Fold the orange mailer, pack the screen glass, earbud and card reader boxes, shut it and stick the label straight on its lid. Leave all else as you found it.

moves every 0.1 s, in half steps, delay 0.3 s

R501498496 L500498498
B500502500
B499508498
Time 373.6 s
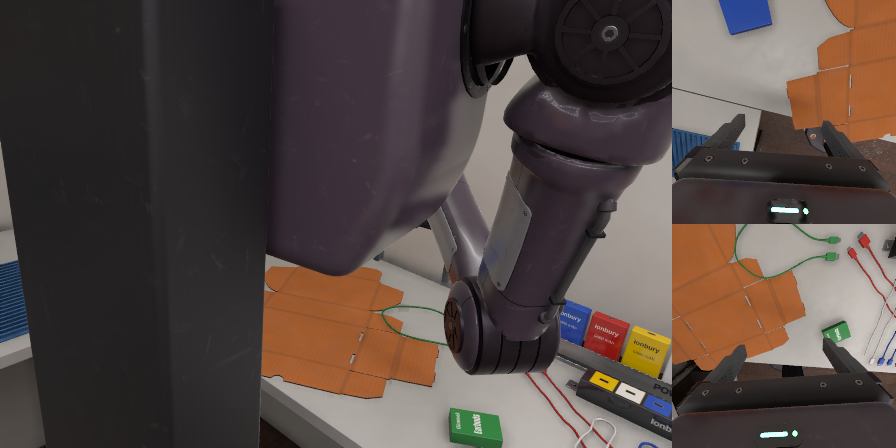C522 R543597449500600500586500449110e549568363 L437616495500600500586500448110e450572406

B498515496
B498523495
B497530494
B496537492
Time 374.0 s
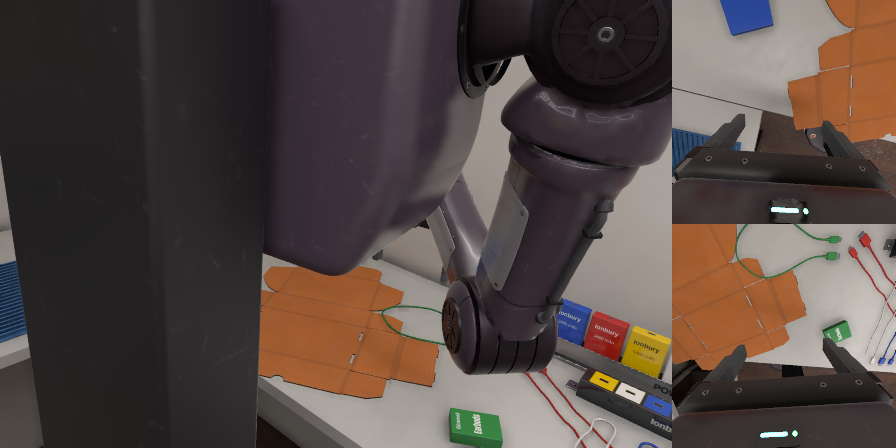C522 R542597450500600500586500448110e548568363 L436616496500600500585500448110e449572407

B495542491
B495546490
B495550489
R500500498 B495554488
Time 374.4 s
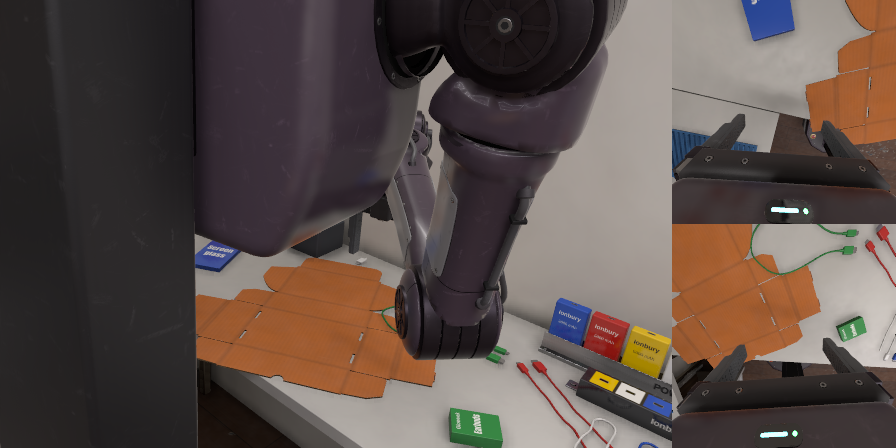C522 R530597455500600500584500446110e537568368 L426616504500600500584500446110e438572413

B495556487
B495557487
R500498498 B495557488
B494556488
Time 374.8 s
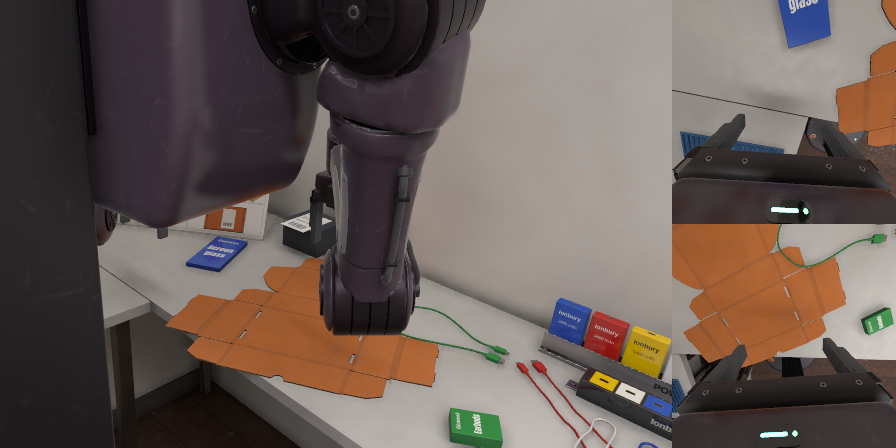C522 R513597463500600500582500443110e517568376 L410616516500600500582500443110e420572425

B494554488
B495552488
B495548489
B496543491
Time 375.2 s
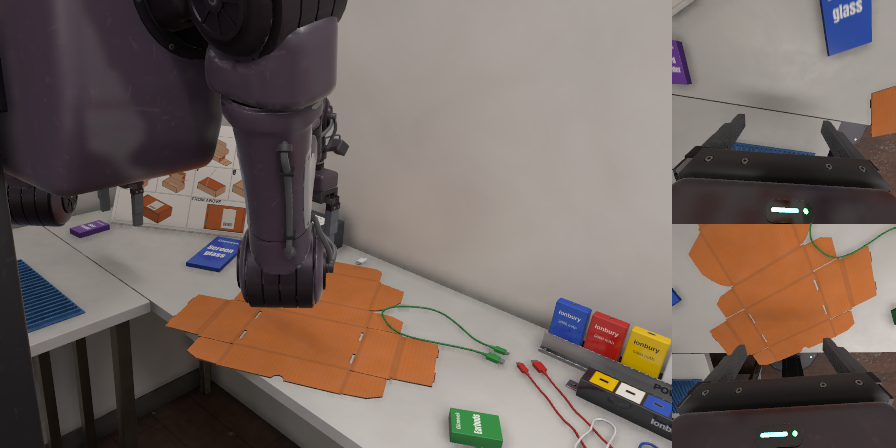C522 R494597474500600500580500440110e495568386 L393616531500600500580500440110e400572439

B496538492
B497532493
B497525494
B498517496
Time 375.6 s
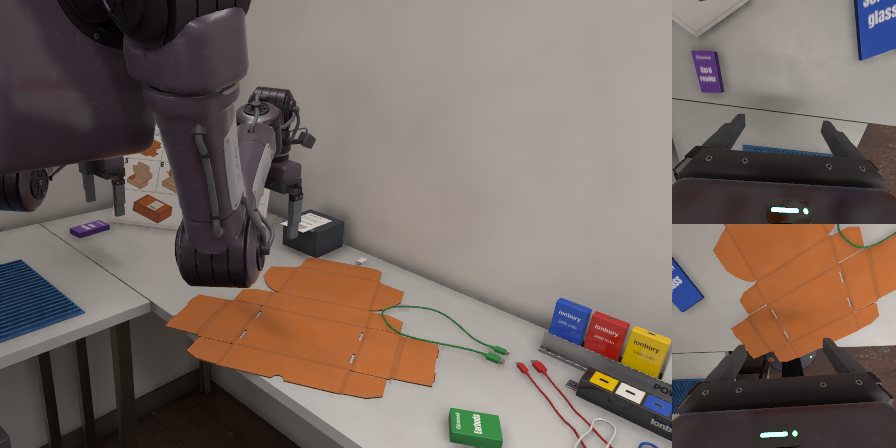C522 R479597483500600500578500438110e476568395 L380616543500600500578500438110e383572451

B499510498
hold
hold
hold
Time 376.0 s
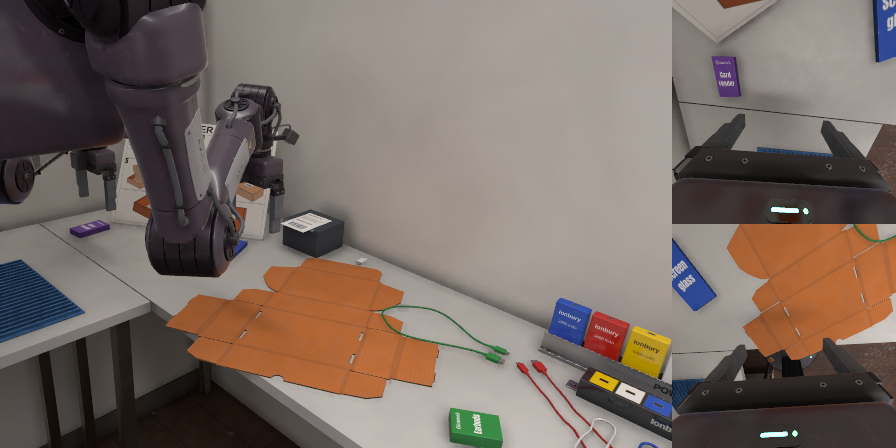C522 R472597487500600500577500436110e466568400 L374616549500600500577500436110e374572458

L498498498
hold
hold
hold
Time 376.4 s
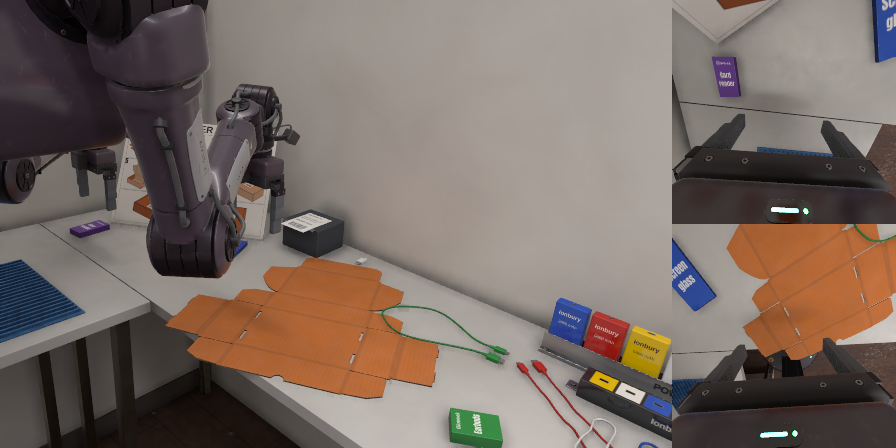C522 R473597487500600500577500436110e466568401 L375616548500600500577500436110e374572458

hold
hold
hold
hold
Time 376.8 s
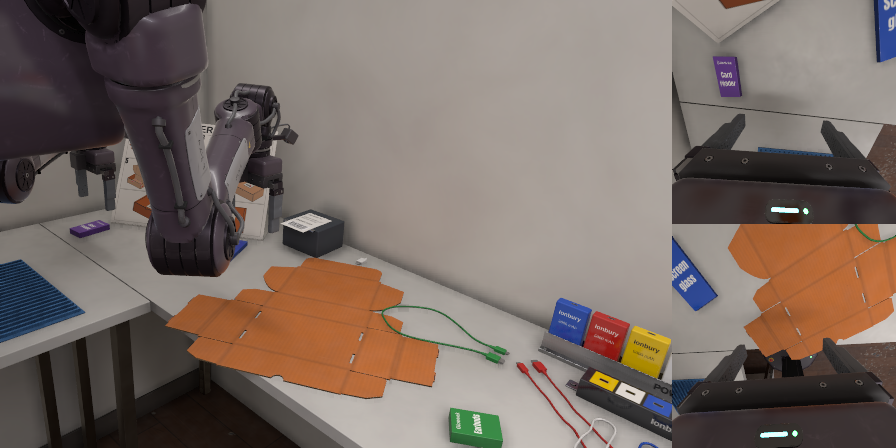C522 R472597488500600500577500436110e466568401 L374616549500600500577500436110e374572458

R506500499503500497500
R518500504504500491500
R533500509507500485500
R548502514513498478500
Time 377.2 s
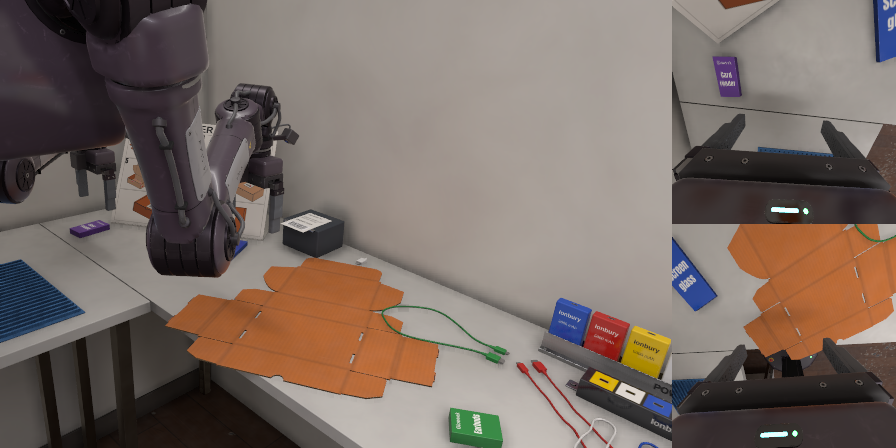C522 R472597487500600500577500436110e466568401 L374616549500600500577500436110e374572458

R561502519516498473500e545496489
R569500523519496469500e552494485
R575496524524492466500e565490481
R577496523526490467500
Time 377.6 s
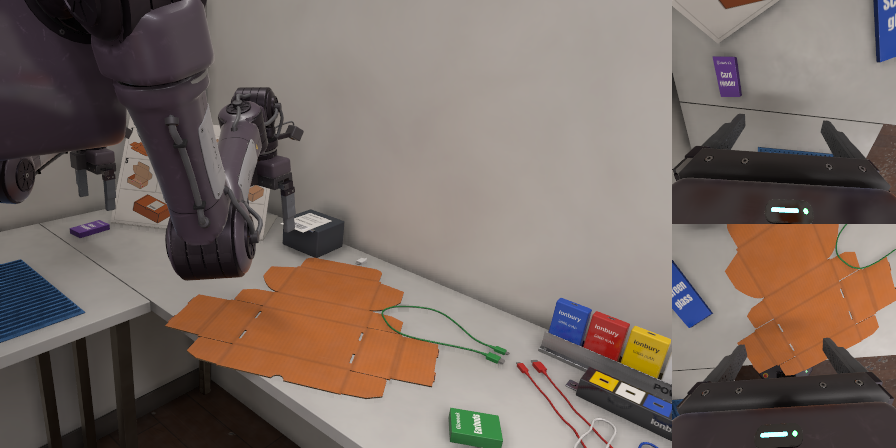C522 R481597491514599507577493437110e472568400 L374616549500600500577500436110e374572458

R577496521525488471500
R575500514524484472500e582468469
R571506505521480478500e586460463
R566512490516480485500e582454460
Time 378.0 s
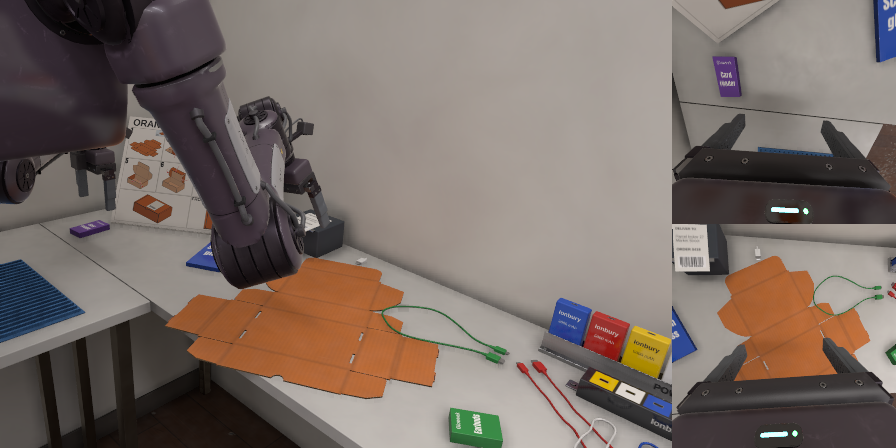C522 R500597497540588527578483440110e491564393 L374616549500600500577500436110e374572458

R563520473510480492500e579448458
R561528454504482499500e574442452
R561536435497486505500e564440450
R559538417490490510500e554438450
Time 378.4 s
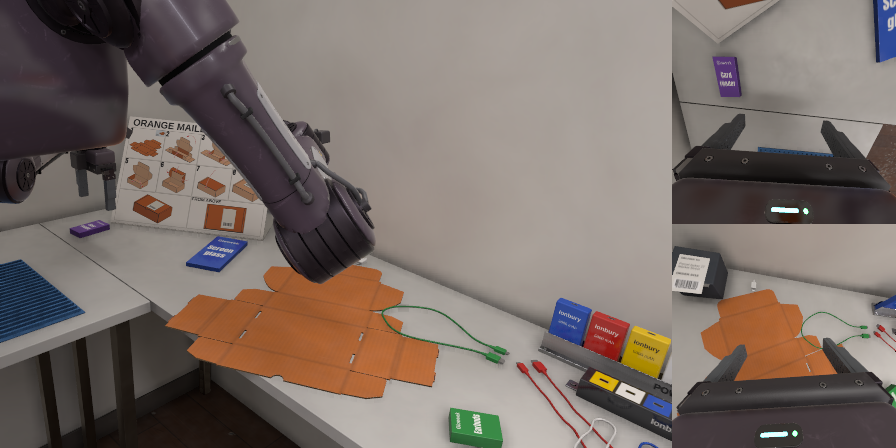C522 R515600495545578544584479450110e510554384 L374616549500600500577500436110e374572458

R556538402487496514500e546438448
R554534391482502517500e539438451
R551530384480506518500e530442455
R543522386480510518500e521448458
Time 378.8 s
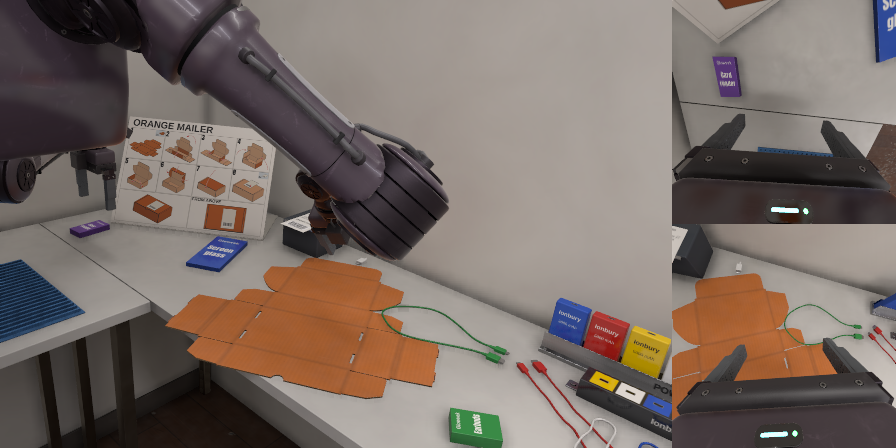C522 R526608480538582544589482458110e520543374 L374616549500600500577500436110e374572458

R535516393482514517500e516454465
R526510405483514515500e511464470
R521504421485512511500e507472477
R513500439490510508500e503478484
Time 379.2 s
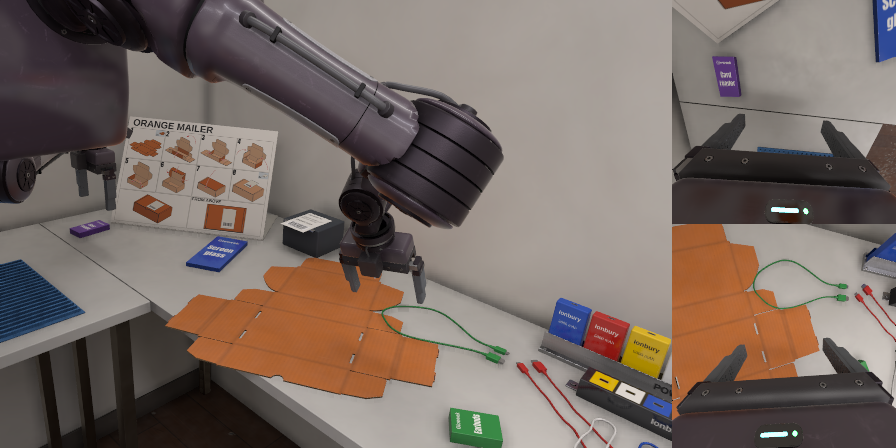C522 R538614452527592528588488454110e527527360 L374616548500600500577500436110e374572458

R506500462492506507500e502488492
R501500484
R501500496
hold
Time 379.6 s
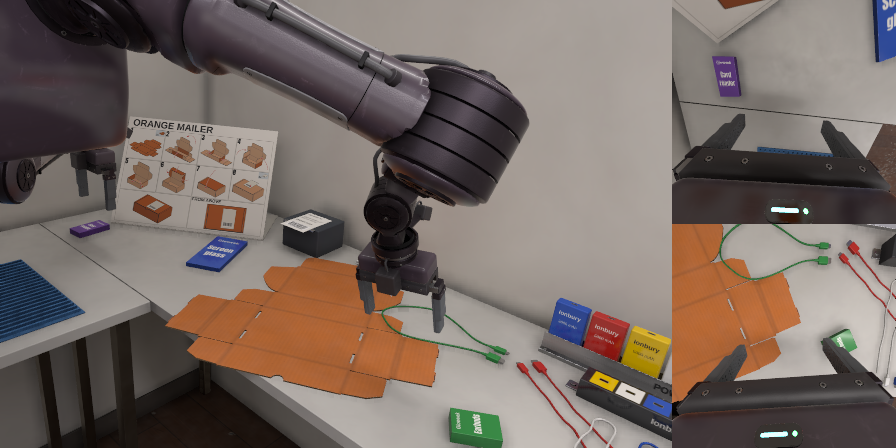C522 R541615439521596518585491448110e528522355 L374616548500600500577500436110e374572458

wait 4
R496496499
hold
hold
R498498498
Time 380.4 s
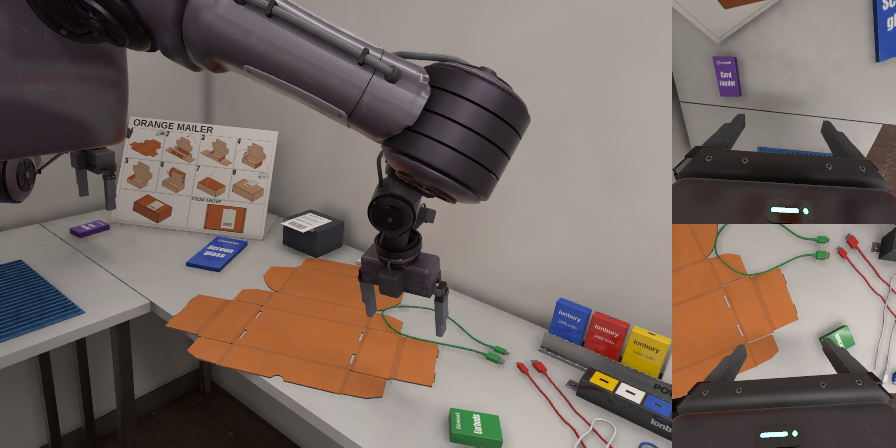C522 R541615438521596517585491448110e528522355 L374616548500600500577500436110e374572458

L500498500
L507496508502502500500
L519494518505506503500
L533492529511508504500
L547490539515512505500
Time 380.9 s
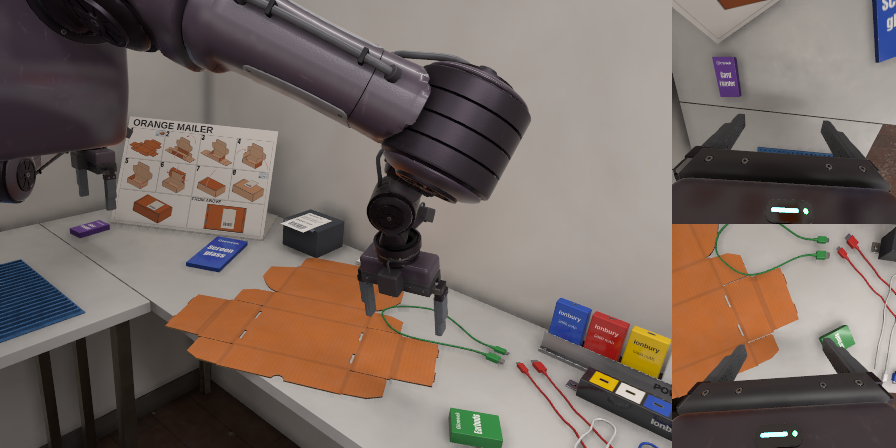C522 R541615438521596517585491448110e528521355 L375616549500600500577500436110e374572458

L562486544517516506500
L577484549519518506500
L592484546522520505500
L604486539522524503500e495490542
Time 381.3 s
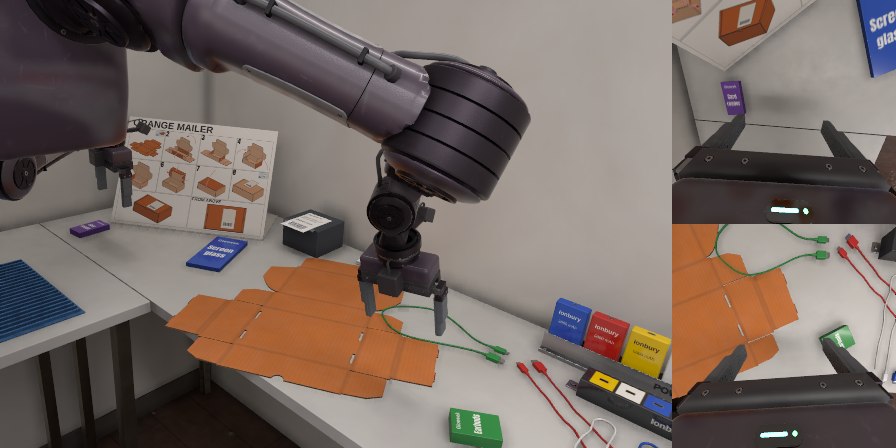C522 R541615438521596517585491448110e528522355 L384614556496599509571509431110e372571461

L615492527522528501500e492486547
L624498512521532496500e488484548
L621496497519526490500e486482544
L615482488519514479500e485482540
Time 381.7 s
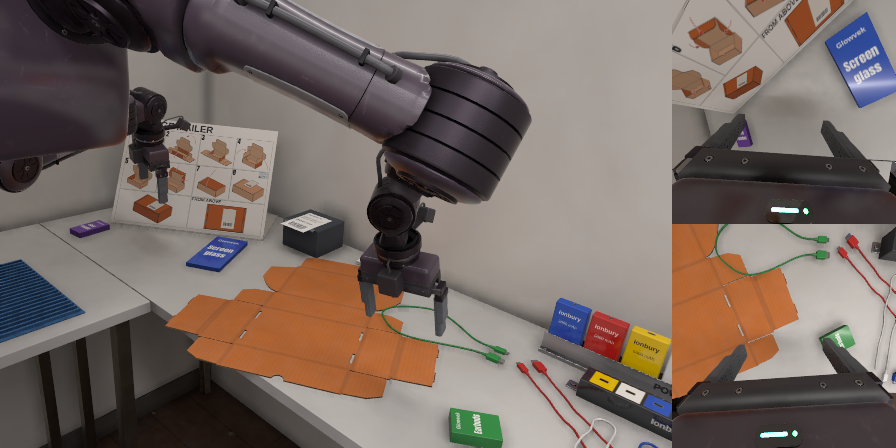C522 R541615438521596517585491448110e528522355 L405611566495597526559523423110e371569469

L612468481517504471500e484482535
L609466468511500466500e485482534
L603472450504500462500e485482532
L592482434493502464500e483482529
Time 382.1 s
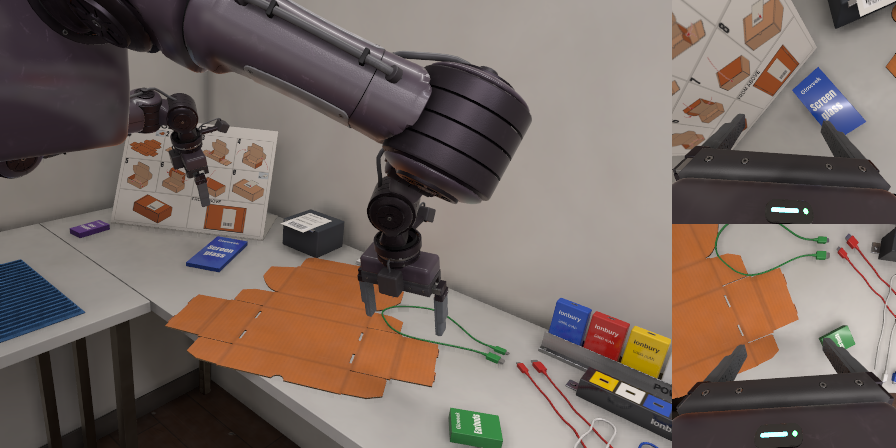C522 R541615438521596517585491448110e528522355 L432609565509591540549530418110e367566478

L578492421486502468500e485480530
L563502409479502473500e484480527
L546512401474502478500e484482525
L530518400471500483500e485482523
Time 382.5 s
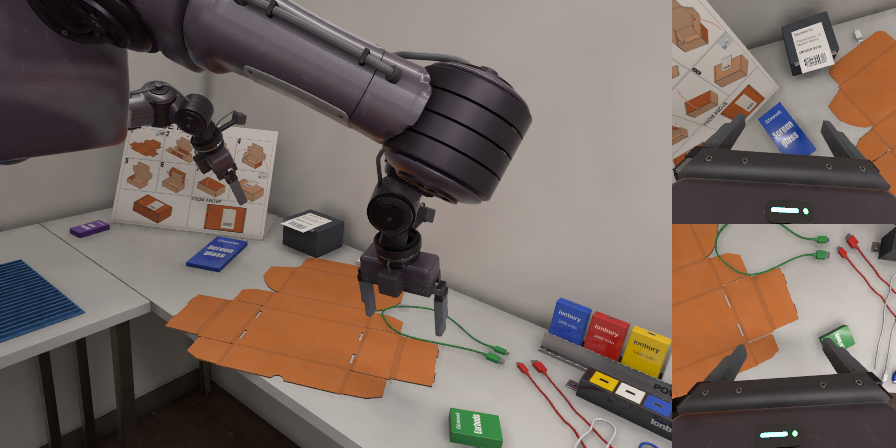C522 R541615438521596517585491448110e528521355 L456604550535586538556514418110e362561487

L513522401470500489500e485482521
L500522406469500493500e488482520
L492522414470498498500e490484516
L485520425473496500500e493488513
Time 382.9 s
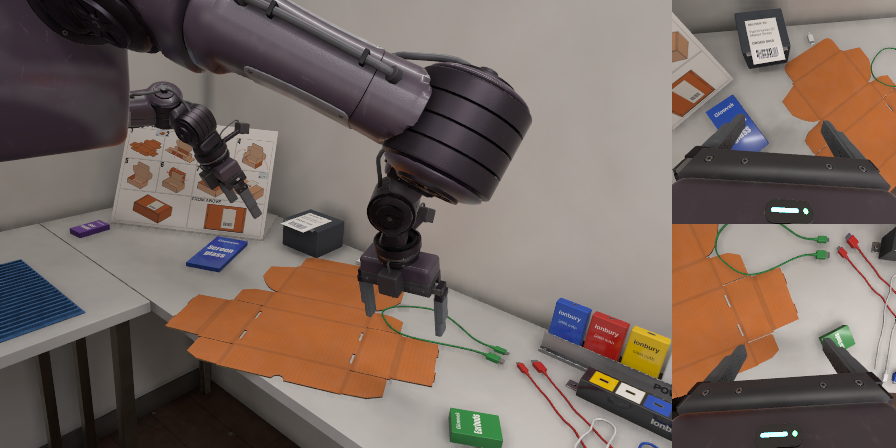C522 R541615438521596517585491448110e528522355 L463609528545587520556490418110e358557491

L483518437477496503500e496490511
L484514452483498504500e498492510
L487508466487500503500e501494506
L490506479491500502500e501496504
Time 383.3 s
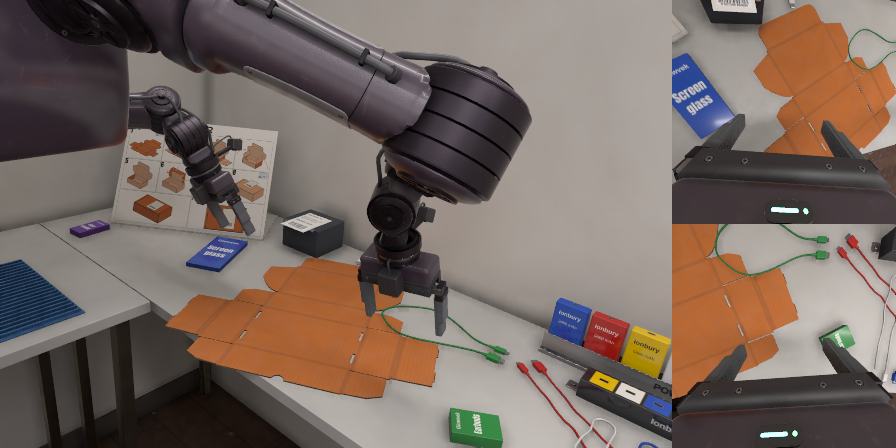C522 R541615438521596517585491448110e528522355 L461613513545589505558475422110e355554494

L494502490
hold
hold
hold
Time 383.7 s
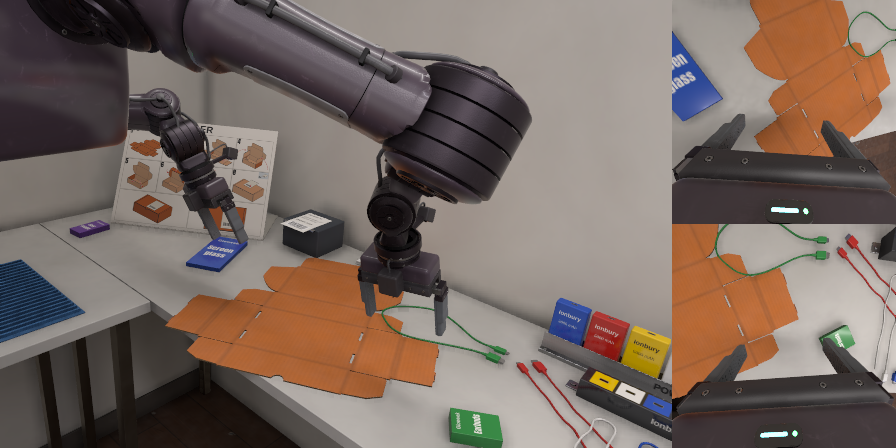C522 R541615438521596517585491448110e528521355 L459615507543590498559470425110e354553495

hold
hold
L496498499
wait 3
R498506500e501510506 L498506500e502508500
R498520500e501524506 L498520500e502522500
R498534500e501538506 L498536498e502536500
R498546500e501546506 L498546500e502542498
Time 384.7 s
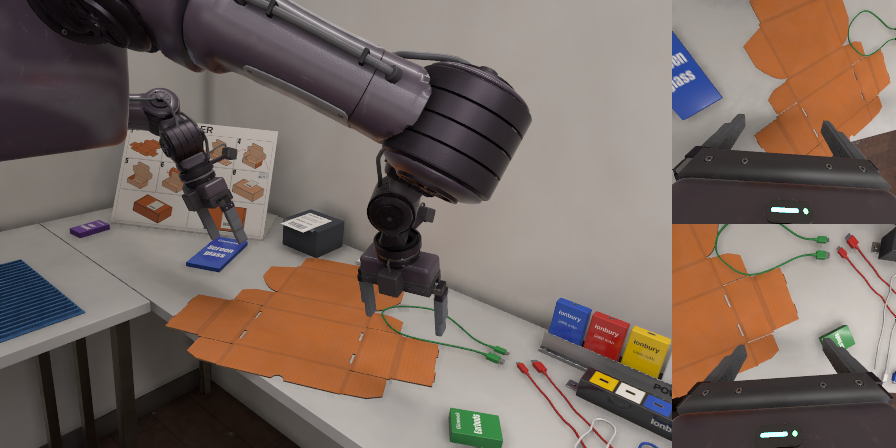C522 R541615438521596517585491448110e528522355 L458615507542590498559470425110e354553495

R498548500e499546506 L498548500e502542498
R497542497e501542504 L498542500e502540500
R497538497e501542504 L498538500e502540500
R498536500e501542504 L498534500e502540500
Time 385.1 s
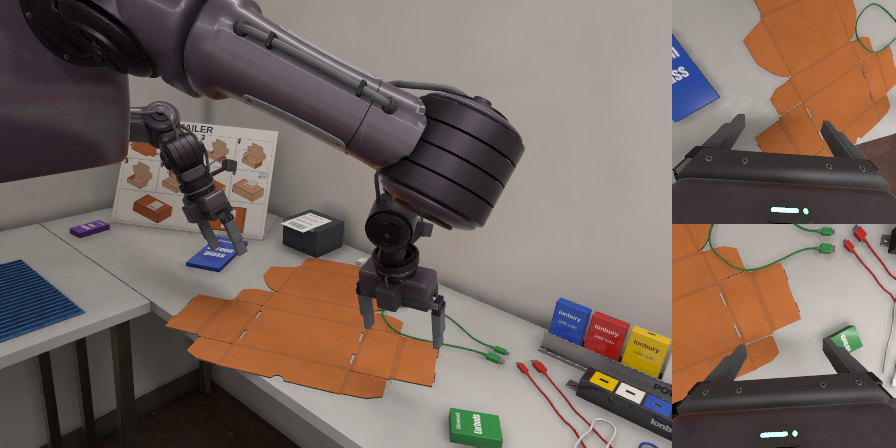C522 R541623438521596517585491448110e528529356 L458623507542591498559470425110e354559495

R498532500e501540504 L498532500e503538503
R498522500e502536502 L498522500e503536505
L498508500
hold
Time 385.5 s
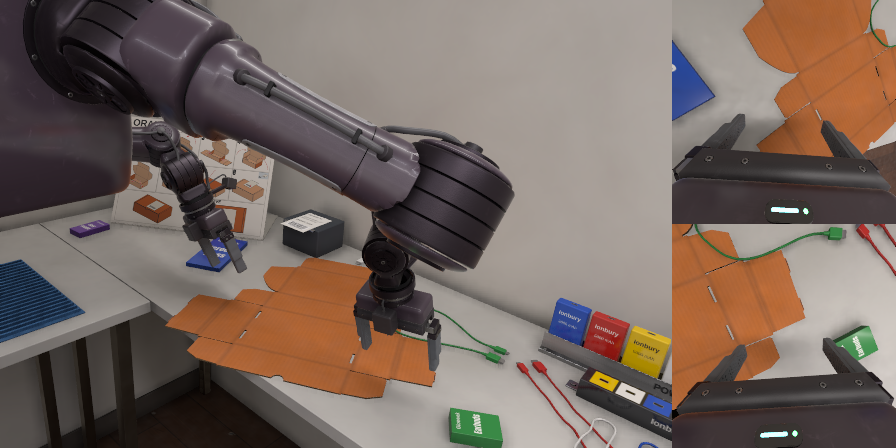C522 R541632438521596517585491448110e528538356 L458632507543590498559470425110e354568495

hold
hold
hold
R498508500495502505460 L498508498500500510460
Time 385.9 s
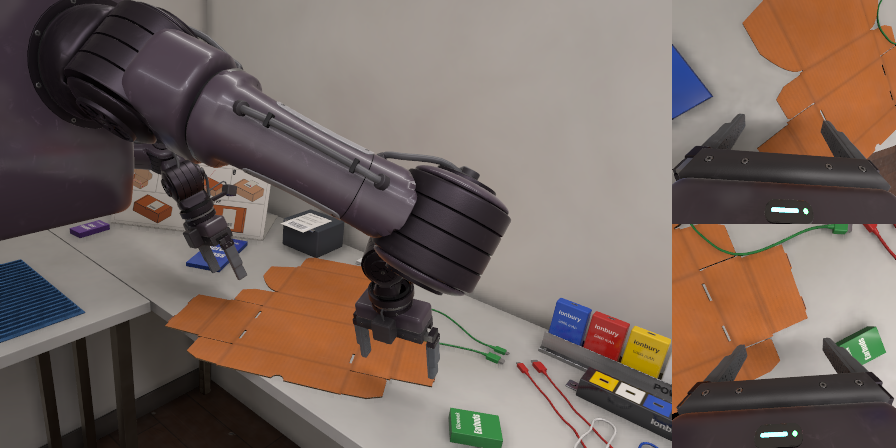C522 R541635438521596517585491448110e528542355 L458635507543590498559470425110e354573495

R498514498490502510460 L498514498501500523460
R500516500489500514460 L502516500502500527460
R500516500489500514500 L500516500502500527500
R497516497489500514500 L498516498502500527500e568492519
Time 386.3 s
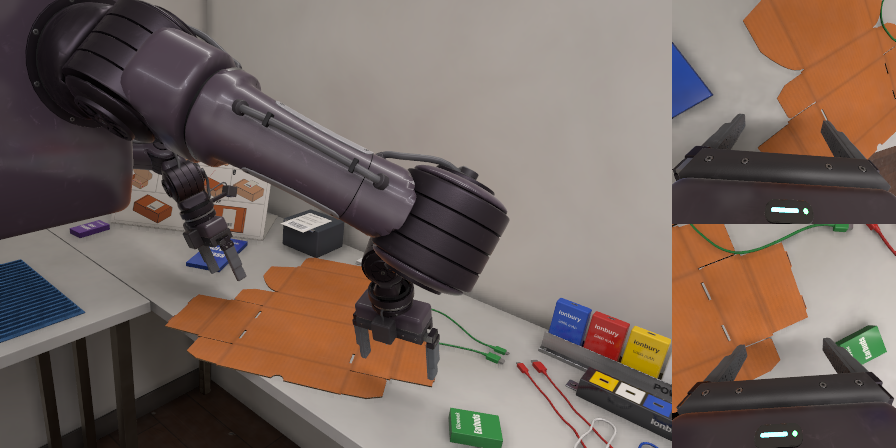C522 R541636438520597516585491448110e528542357 L458636506540592498560472425110e356573496

R497516497489500514460 L499516496505500526460e569482523
R497516497487500514460 L498516498505500526460e573474524
R497514497487500512460 L498514500503500525460e570466525
R498508500494500507460 L498506502501500516460e547474518
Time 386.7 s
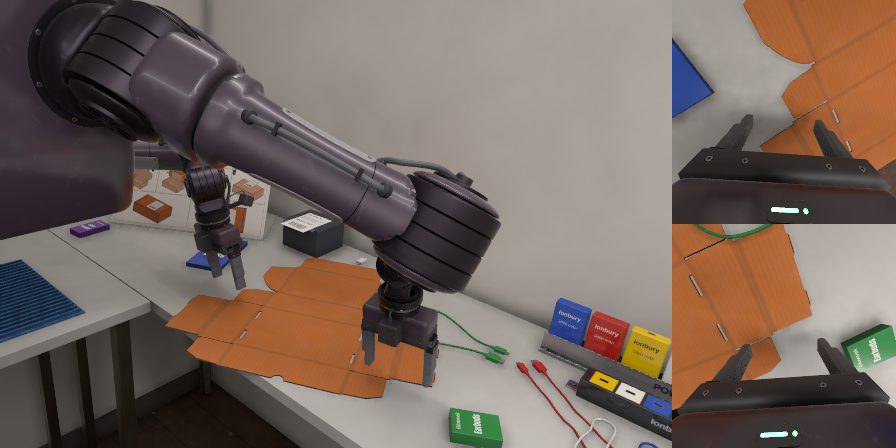C522 R541640438509599507585496448087e529545363 L459640506520598499564487425081e371573499

R498500500500500502460 L498500502501498504463
R497496497500500500470 L495498497500500500500
hold
hold
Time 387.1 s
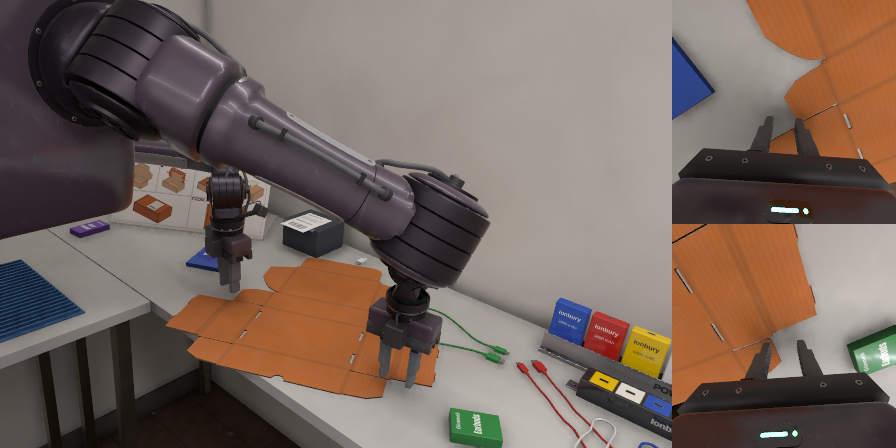C522 R541643438500600500586500448030e529548370 L459643507503600502566500424023e383567503

R498510502 L500510502
R497520503 L500520502e505496503
R496522501 L498524500e505492505
R496518499 L498518500e505494505
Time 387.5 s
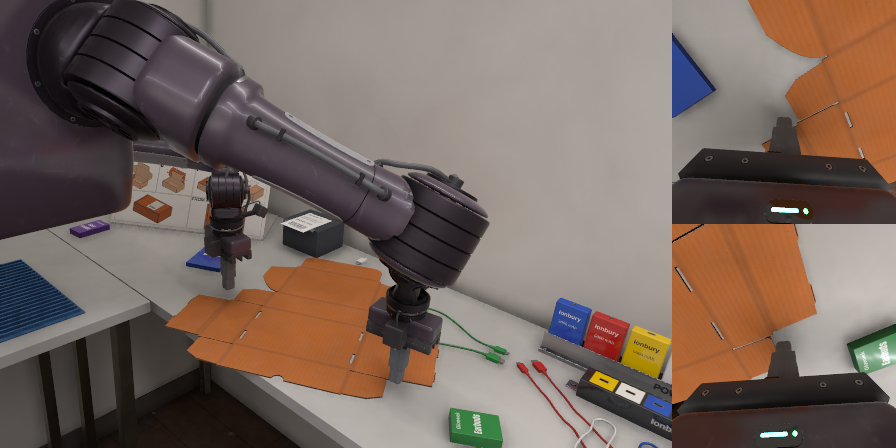C522 R541643438500600500586500448000e529548370 L458643507503600502566500424000e383567503

R496510501 L499510496
R491504504 L500504492
R479504502 L491504486e497496503
R466504497 L478504481498500500500e485488511
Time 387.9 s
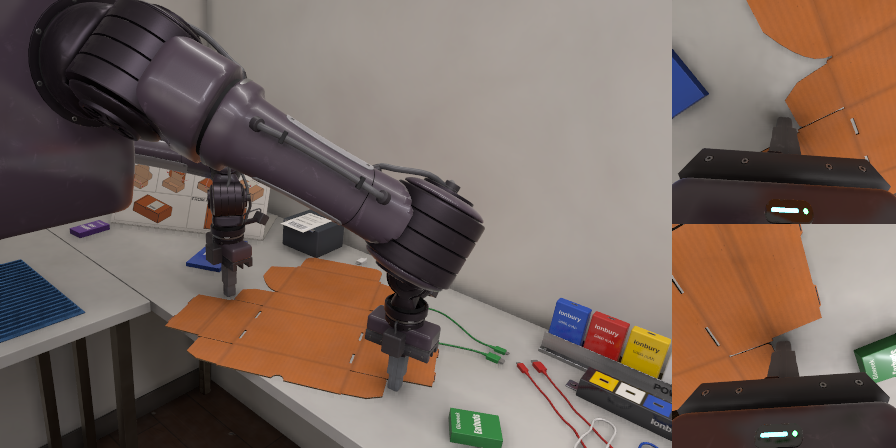C522 R541648438500600500586500448000e528549371 L459647507503600502565500424000e384566504

R455504490 L465504484e476484515
R446504484 L455504488e472484516
R440504483 L454504494e475490511
R439504481 L458504503
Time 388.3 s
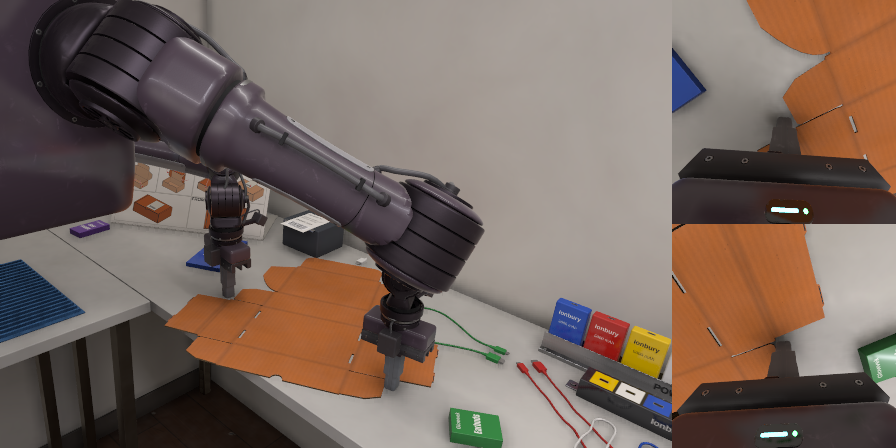C522 R539647439501600500586499448000e528550371 L458647505503600503566500425000e382565506

R438504483 L468504516
R436504482 L476504526
R434504484 L483504533
R432504483 L489504541
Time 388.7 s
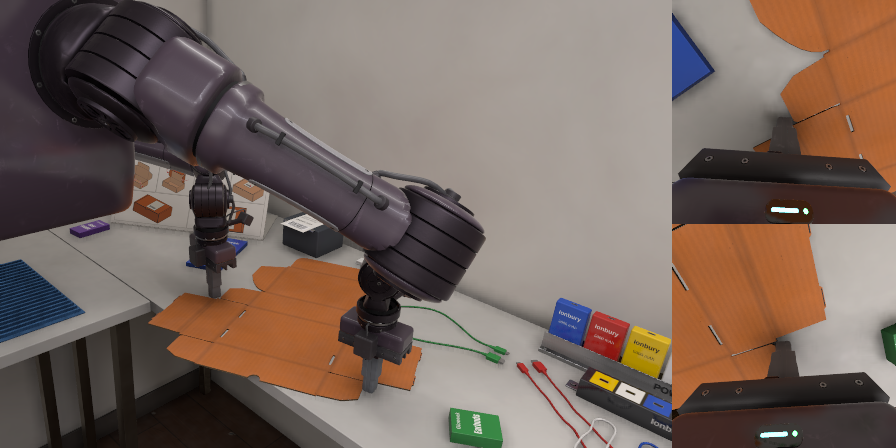C522 R529647436501600500586499448000e527550367 L450647504504600502566499425000e375562508

R433506490 L494504546
R433506496 L500504549
R433506498 L500504549
R434506500 L500504547
